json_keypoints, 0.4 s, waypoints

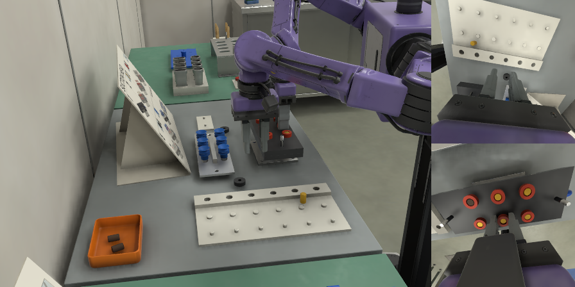R 375 107 91, 0 0 -100, 21 -98 0, 25. L 439 358 145, 0 0 -100, 98 21 0, 28. Base. Camera 404 1249 595, 12 -89 -44, -99 -11 -5
{"right": {"points": [374.3, 107.4, 210.6, 370.1, 129.3, 90.5, 379.6, 85.3, 90.7]}, "left": {"points": [439.4, 358.0, 265.4, 462.6, 362.8, 145.4, 415.9, 353.0, 145.4]}, "base": [0.0, 0.0, 0.000]}

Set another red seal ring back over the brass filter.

{"right": {"points": [373.6, 107.2, 208.5, 368.3, 134.5, 88.4, 380.1, 79.7, 88.5]}}
